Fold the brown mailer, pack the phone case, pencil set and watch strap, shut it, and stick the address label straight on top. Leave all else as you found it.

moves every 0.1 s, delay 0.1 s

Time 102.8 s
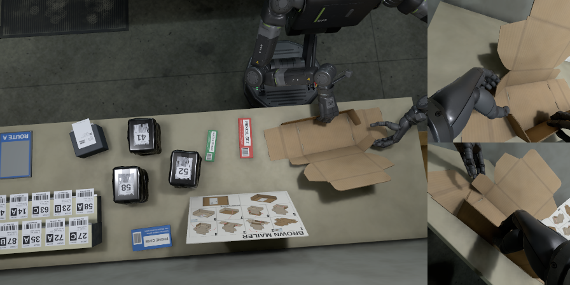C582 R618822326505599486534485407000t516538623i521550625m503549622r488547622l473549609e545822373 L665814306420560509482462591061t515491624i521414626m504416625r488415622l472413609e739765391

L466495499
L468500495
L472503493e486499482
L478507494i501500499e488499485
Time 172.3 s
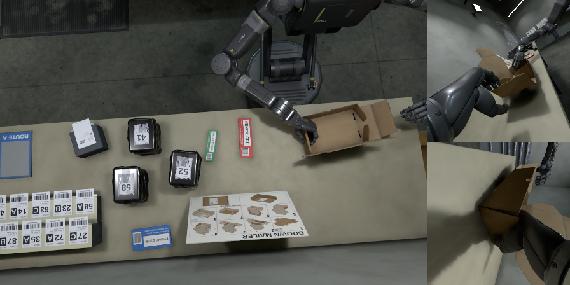C582 R597825299518565426597499523003t518539623i516557624m503556623r488555621l473556609e507802376 L694801326443579475572562532049t515485625i521421625m504420625r488420621l472418609e748773418

R500505500499503500500 L503512503
R500505500499503500500 L504513504499499501500
R500507499498503500500 L504513504e500506505
R500508499498504500500 L504514503e499509505
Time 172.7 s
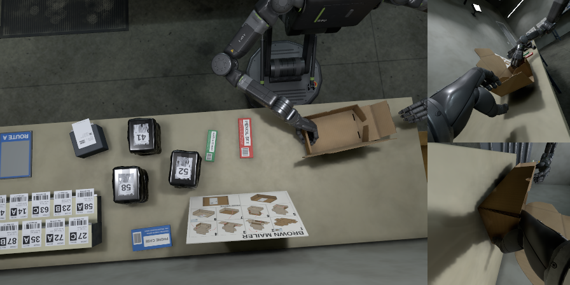C582 R597826299516566426598500521003t518539623i516557624m503557623r488555621l473556609e508803376 L696806327443578475571563532049t515485625i521421625m504420625r488420621l472418609e748774419

R499509498 L502511502e498510503
R499509498498502500500
hold
hold
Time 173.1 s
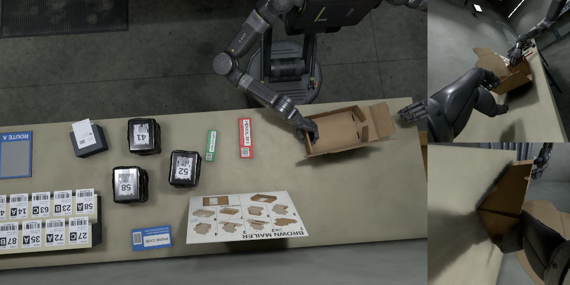C582 R597826299513566426598500518003t517539623i516557624m503557624r488556621l473556609e508803376 L697810328443578474571563532049t515485625i521421625m504420625r488420621l472418609e748777420

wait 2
L499500498
L498500498
L498499498
hold
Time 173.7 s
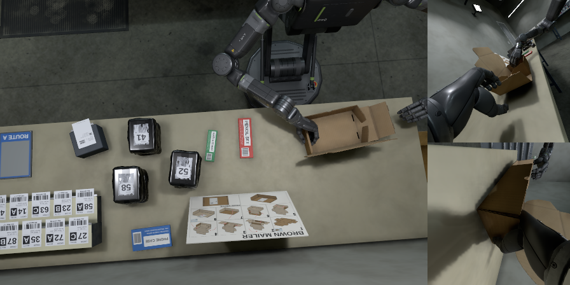C582 R597826299513566426598500518003t517539623i516557624m503557624r488557621l472556609e508803376 L697810328443578474571563532049t515485625i521421625m504420625r488420621l472418609e748778420

hold
hold
L495509496500500502500
L492517493499500503500e494519494
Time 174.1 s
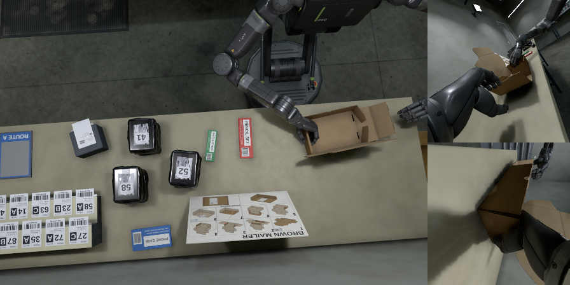C582 R597826299513566426598500518003t517539623i516557624m503557624r488557621l472556609e508803376 L697810328442578474571563532049t515485625i521421625m504420625r488420621l472418609e748778420

L494523494e493523495
L495522496499500502500e492523498
L484513495498500504500e490526498
L471504494497500507500e488529497
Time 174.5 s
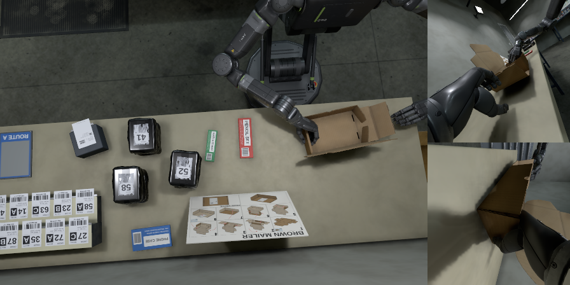C582 R597826299513566426598500518003t517539623i516557624m503557624r488556621l473556609e508803376 L694819326439575473568567531049t515485625i521421625m504420625r488420621l472418609e745786418

L464499493497500507500e486530496
L464498492497500507500e483530495
L467499492498500505500e483527494
L471502493499500503500e484523494
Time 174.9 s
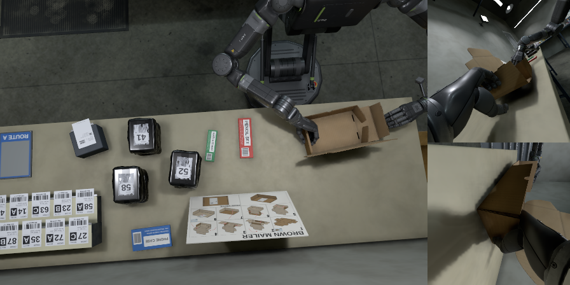C582 R597826299513566426598500518003t517539623i516557624m503557624r488556621l473556609e508803376 L679819323432567470561575527049t515485625i521422625m504421625r488420621l472418609e739798416

L475507494499500503500
L481511495498500504500
L487509496498500504500i500497501
L491506498
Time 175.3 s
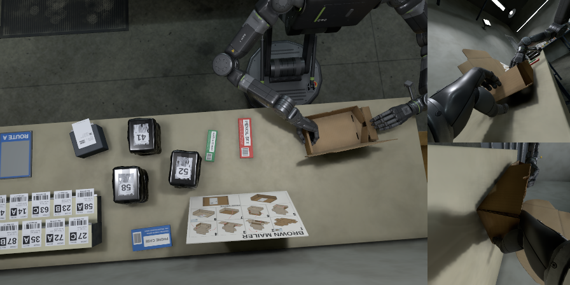C582 R598826299512566426599501517003t517539623i517556624m503557624r488557621l472557609e508804376 L671821321428562468557578525049t515485625i521423625m504421625r488420621l472418609e733807414

L491503498
L491501498i501498500
R497509498 L491495497502500497500
L491489497502500495500
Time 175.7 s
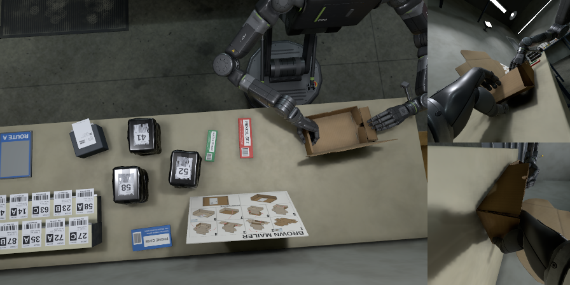C582 R598826299511566426599501516003t517538623i517556624m503557624r488557621l472557609e509804376 L668822320428561468556579525050t515485625i521420626m504421625r488420621l472418609e731809413

L492487497502500495500
L492487498i500501500
L489487497501501497500
L485485496501501496500
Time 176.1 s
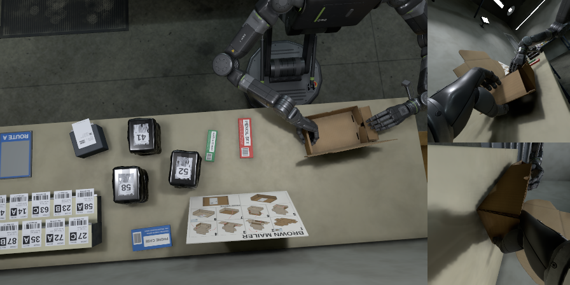C582 R597826299512566426599501517003t517539623i516557624m503557624r488557621l472557609e509804376 L665817319431565469560576527051t515486625i521420626m504421625r488420621l472418609e733806412

L482485495502502494500
L480487496503503493500t501498499i500501500
L477490495504506490500t501496499i500502500m500501500r500504500l500504500
L475492495504508489500t501490499i500504499m500503499r500506500l500506500e496483470
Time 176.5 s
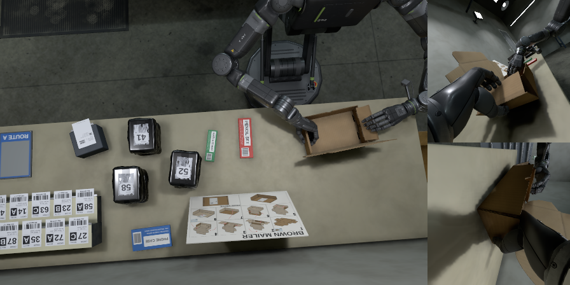C582 R597826299513566426598500517003t517539623i516557624m503557623r488556621l473556609e508803376 L658811318436572474567569527054t514489624i521420626m504420625r488420621l472418609e734802406

L483495496503506492500t502485499i500506499m500504499
L493498498t502488499
Lt501495500m500503500r500503500l500503500
Li500502500m500504500r500504500l500504500
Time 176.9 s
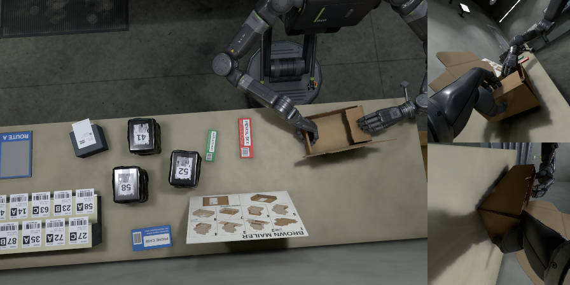C582 R597826298513566426598500517003t517539623i516557624m503557623r488556621l473556609e508804376 L653810317442579482575561524041t515480624i521425625m504423625r488426621l472424609e733797397

L499500499t500499500m500503500
R500509499498501502500 L497500499t500499500r500502500l500502500
R500509499497501504500 L495500499501500498500t500499500
R501509499497501505500 L494499498i500499500
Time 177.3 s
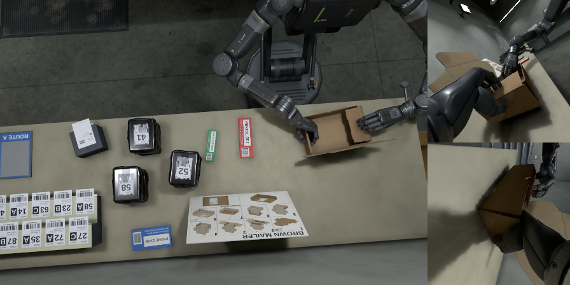C582 R597826299512566426598502517003t517539623i516557624m503557623r488556621l473556609e508804376 L653810317442579481575561524041t514482624i521427625m504425625r488430621l473428609e732797397

R501509499497501504500 L494499498501500498500t501498500
R500509499498501503500 L496500499t501498500m500500501
hold
hold
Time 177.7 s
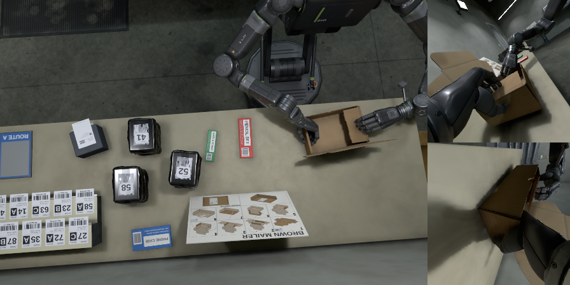C582 R597826298509565424598507517003t517539623i516557624m503557623r488555621l473556609e509803375 L651810317444581482577559525043t514484624i521426625m504425625r488430621l473428609e732796396

hold
Lt501498500
hold
L500505497501499495500
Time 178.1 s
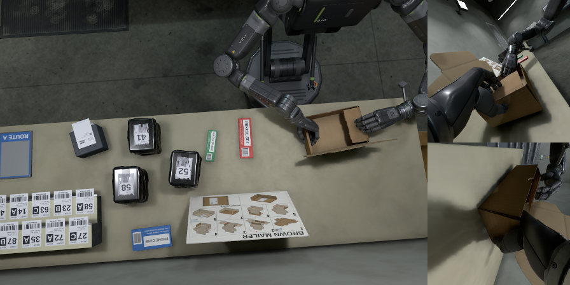C582 R597826298509565424598507517003t517539623i516557624m503557623r488555621l473556609e509803375 L651810317443581482577559525043t514484625i521426625m504426626r488430621l473428609e732796396

L501513495503499488500
L500516493505500483500
L499515492506502481500t500499500i500499501m500499500r500497501l500497500
L497511492505504482500t500494500i500503501m500501500r500500501l500500501
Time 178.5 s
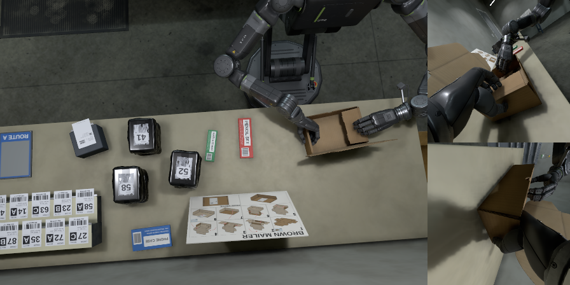C582 R598826299507565424598508516003t517539623i516557624m503557623r488556621l473556609e510804374 L652815315458590487586544528042t515482625i521426625m504425626r488430621l473428609e732793392

L496509492504505483500t500494500r500501500l500501500
L497508494503505485500t500498500i500501500m500501500r500503500l500503500
L500507496501504488500t500493498i500503499m500502499
L501507497500503491500t500491498i500504499m500504499r500501500
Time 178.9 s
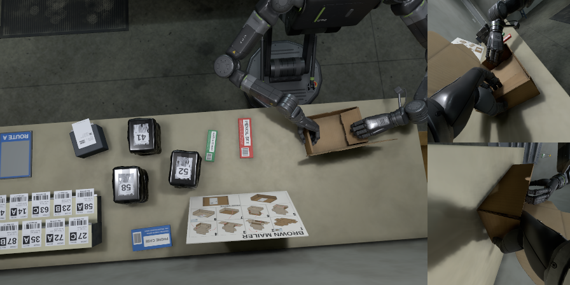C582 R598826299507565424598508516003t517539623i516557624m503557623r488556621l473556609e510804374 L652818313479598494595522523038t516480625i521428626m504426626r488430622l473429609e727787383

L501507498500503492500r500502499l500502500
L501506498500503491500t499496500i499505500r500502499
L501506498499502491500i499504499e497492494
L501507497497502490500i499504499r500500501e498492495
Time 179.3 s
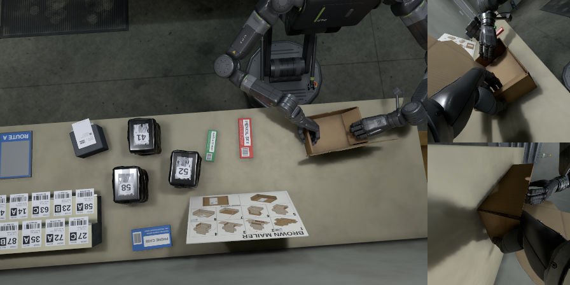C582 R598826299507565424598508516003t517539623i516557624m503557623r488556621l473556609e510804374 L653821313491599494598510519029t516474624i521430625m504429625r488432621l473431609e725785379

L501508496494503488500e497493494
L500510496492503486500t500498499i500502500e496494494
L500510496491503485500t500496499i500503500m500502500r500502499l500502500
L500507497493502490500
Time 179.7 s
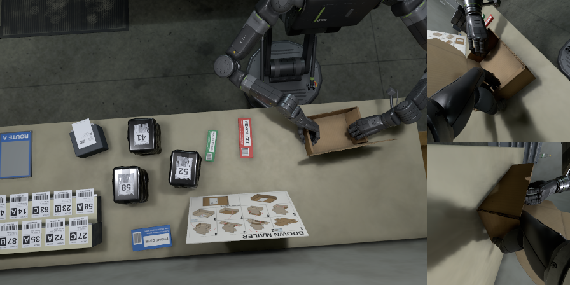C582 R598826299507565424598508516003t517539623i516557624m503557623r488556621l473556609e510804374 L654824311509599486599493515026t516471623i521431625m504429625r488432622l473431609e724782377

L501504499496501499500
L502502500499500505500t500497500i500504500m500501500l500501500
L503502500500500508500t500496500i500505500m500501500l500501500
L503502499499500508500t500495499i500507499m500502500
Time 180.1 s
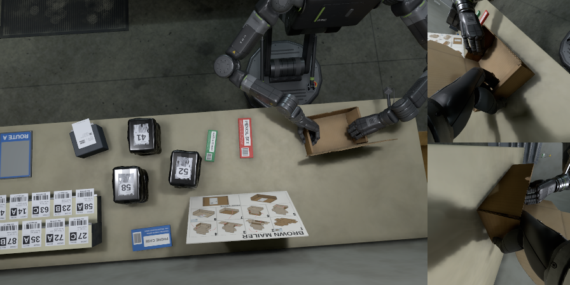C582 R598826299507565424598508516003t517539623i516557624m503557623r488556621l473556609e510804374 L654825311510598481599493514023t515469623i521431625m504431625r488434621l473433609e724782377

L503503499499500508500t500494498i500508498m500503499l500502500
L502502499499500508500t501493498i500510498m500504499l500502500
L502502500500500507500t501492498
L503502500500500507500t501491498i499511498
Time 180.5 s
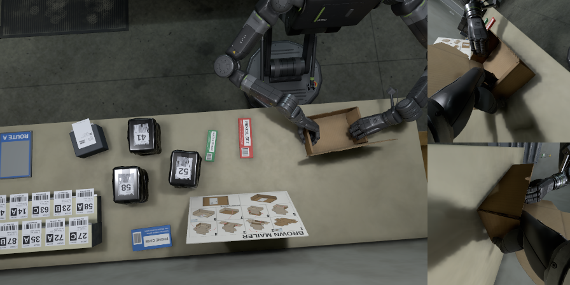C582 R598826299507565424598508516003t517539623i516557624m503557623r488556621l473556609e510804374 L654825311498598479599505514020t515467623i521431625m504433625r488434621l473435609e727785381

L503502499499500508500t501490497i499511497m500504499
L502502499499500506500t501490497i499513497m500505499r500501500l500501500
Lt502489497i500514496
L501502499t502489497m500506498
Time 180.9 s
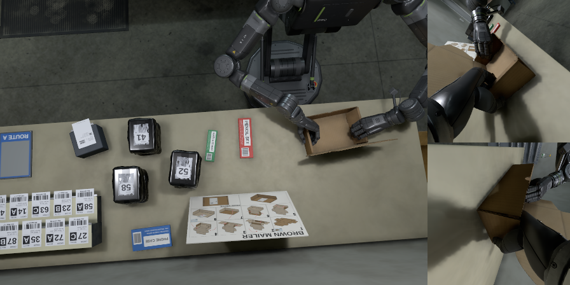C582 R598826299507565424598508516003t517539623i516557624m503557623r488556621l473556609e510804374 L655825311490597477598513514019t515466622i521431626m504432625r488434621l473436609e728787384

Lt502488496i500515496m500507498r500502500
Lt502487496
Lt502486495i499516495
Lt502484495i499517495m500507497r500502499
L501502499501500501500
Lt503483494i499518495m501508497
Lt503482493i499518494
Lt503481493i499519494
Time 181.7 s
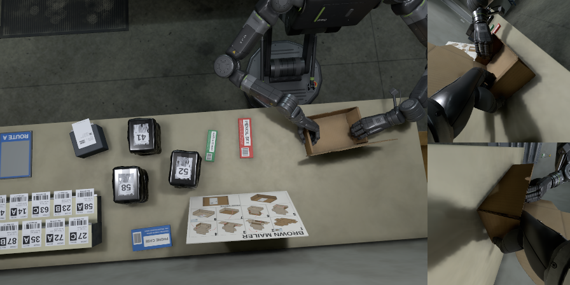C582 R598826299507565424598508516003t517539623i516557624m503557623r488556621l473556609e510804374 L655825311489597478598514514018t515466623i521432626m504433625r488434621l473436609e728787384

L500502499501499496500t501490497i499510498m500504499r500501500
L498502499502500489500t500501500i500500501m499500500r500500501
L497502499502500483500t500501500i500499500m499499500r500499500l500499500
L497503499503500481500t500501500i500499500m500499500r500498500l500498500
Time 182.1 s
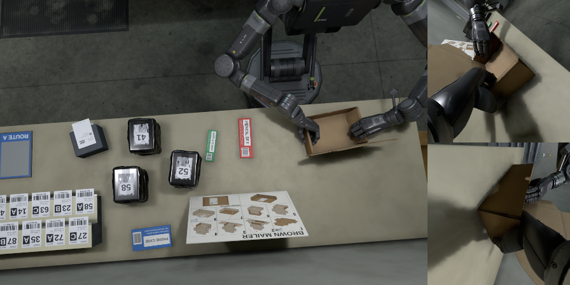C582 R598826299507565424598508516003t517539623i516557624m503557623r488556621l473556609e510804374 L655825311496598478599507514020t515466623i521430626m504432625r488434621l473436609e727786382

L498502499502500485500t500502500i500499499m500498500r500497499l500497500
L500501499501499492500i500499499m500498500r500497500l500497500
Lt500502500m500498500
Lt500501500
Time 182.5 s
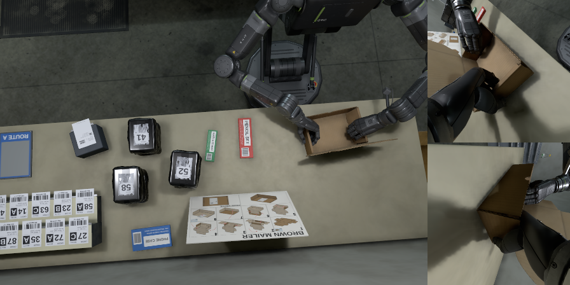C582 R598826299507565424598508516003t517539623i516557624m503557623r488556621l473556609e510804374 L655825311516597481598487514026t515469623i521427626m504429625r488431621l473433609e723782376

Lt500500502r500504500l500505500
Li500501500
Lt500499501r500504500l500505500
Lt500496500r500499500l500505500
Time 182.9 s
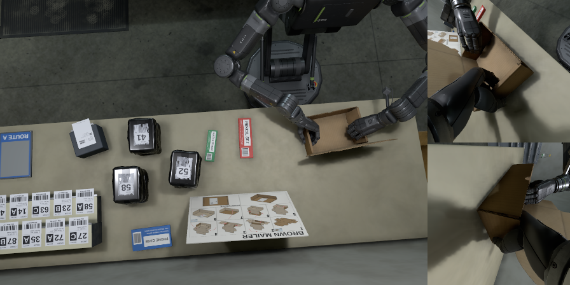C582 R598826299507565424598508516003t517539623i516557624m503557623r488556621l473556609e510804374 L655825311516597481598487515028t515469625i521426625m504428625r488433621l473438609e723782376

Lt500495500l500505500
Ll500505500
Ll500505500
Lt501485494i500509498m500505498r500501500l500489500
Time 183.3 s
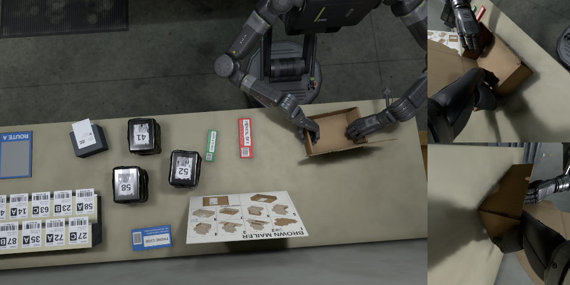C582 R598826299507565424598508516003t517539623i516557624m503557623r488556621l473556609e510804374 L655825311516597481598487515025t515466625i521426626m504428625r488432621l473442610e723782376

Lt503469485i499518495m501510497r500503499
Lt506459476i499525493m501513496r500505499
L500501500500500502500t505461477r500505499
L500500500500500507500r501505499l500501500
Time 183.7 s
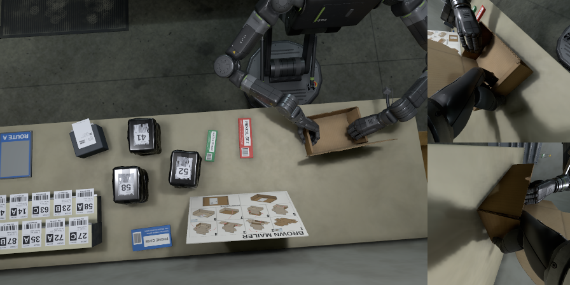C582 R598826299507565424598508516003t517539623i516557624m503557623r488556621l473556609e510804374 L655826311516597481598487515016t516462623i521430625m504431624r487434621l473431609e723782376

L499499499499501512500t505465479r501504499l500502499
L496499500498501514500t505469481i500516494m500506498r500503500l500503499e509507512
L496499500498500514500t505469482
L496499500498500514500m500507498r500504499
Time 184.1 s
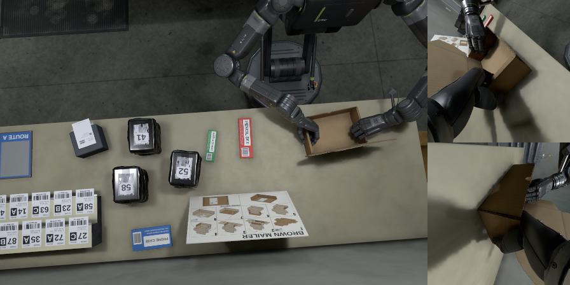C582 R597826298507565424598508516003t517538623i516556624m503557623r488556621l473556609e510803375 L656826311501598479599503515003t515455621i521437624m504437623r488437621l473434609e727784381

L496499499498501514500r500503499l500501500
L496499499498501514500m500508497
L495499499499500509500t506471482r500505498l500501500
L493499499500500501500t506471483l500502500
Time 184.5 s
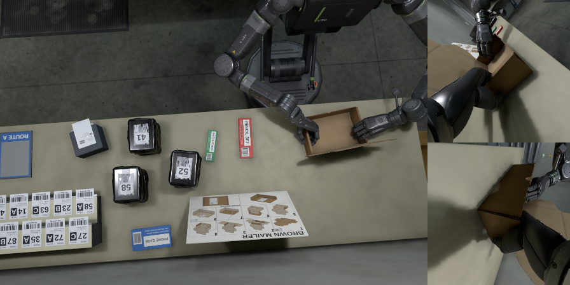C582 R597826298507565424598508516003t517538623i516556624m503557623r488556621l473556609e510803375 L657826311483596476597521514003t515454621i522436624m504436624r487436621l473433609e730788386

L492498499501500495500r501506498
L492498499501500493500
L492498499501500495500
hold
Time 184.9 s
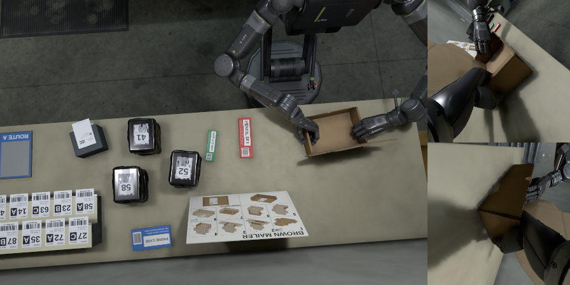C582 R597826298507565424598508516003t517538623i516556624m503557623r488556621l473556609e510803375 L657826311490597477598513515003t515455621i522437624m504436624r488437621l473435609e729787385

Lt505471483m500508496l500500501
hold
Lt505472484l500499500
L494498500496500499500
L494497501488500497500
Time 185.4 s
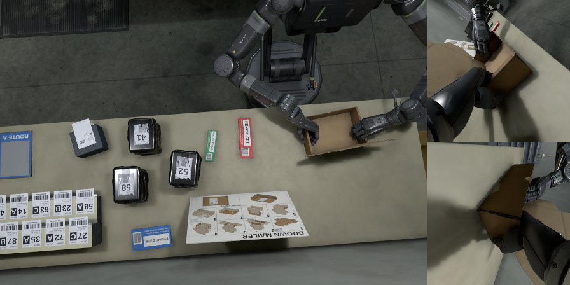C582 R597826298507565424598508516003t517538623i516556624m503557623r488556621l473556609e510803375 L656826311492597476598511515003t515455621i522437624m504437624r488437621l473434609e729786385

L494497501483500495500
L494497501481500495500m501509495l500501500
L495498501480500495500
L495498501480500495500
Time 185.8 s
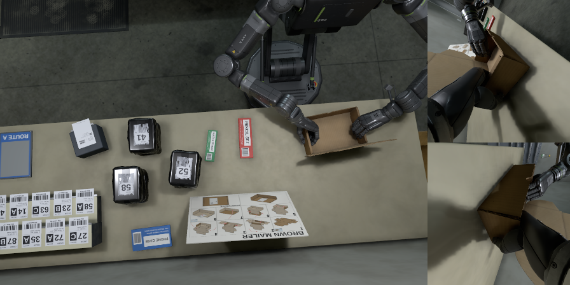C582 R597826298507565424598508516003t517538623i516556624m503557623r488556621l473556609e510803375 L656825311500590456599507513003t516455621i522437624m504437623r488437621l473434609e732786388

L495497500480500495500
L496497500479500495500t505472485i498515495r500505498
L496498500481500496500
L497499499484500496500t504470484i499516495m500510496r500507497l500502500
